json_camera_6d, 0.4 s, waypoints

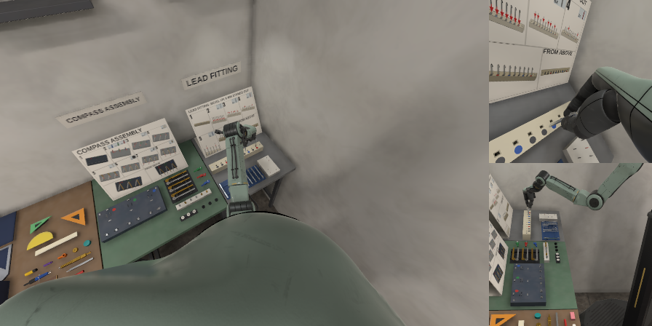R 9 -112 987, 8 53 84, 45 -77 45, 0, tips 19 45 148, 22 64 150, 8 54 76, -13 52 67. Base. Head 14 56. Camera 1689, 0 -56 -83
{"arm": {"position": [0.009, -0.112, 0.987], "rotation": [-0.890, -0.345, 0.298, 0.449, -0.775, 0.445], "gripper": 0.000, "thumb": [0.019, 0.045, 0.148], "index": [0.022, 0.064, 0.150], "middle": [0.008, 0.054, 0.076], "ring": [-0.013, 0.052, 0.067]}, "base": [0.000, 0.000, 0.000], "head": [0.250, 0.980]}

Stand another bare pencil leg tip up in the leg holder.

{"arm": {"position": [0.037, -0.133, 1.000], "rotation": [-0.565, -0.650, 0.509, 0.821, -0.507, 0.263], "gripper": 0.000, "thumb": [0.020, 0.054, 0.145], "index": [0.024, 0.055, 0.147], "middle": [0.008, 0.054, 0.076], "ring": [-0.013, 0.052, 0.067]}, "base": [0.000, 0.000, 0.000], "head": [0.247, 0.980]}
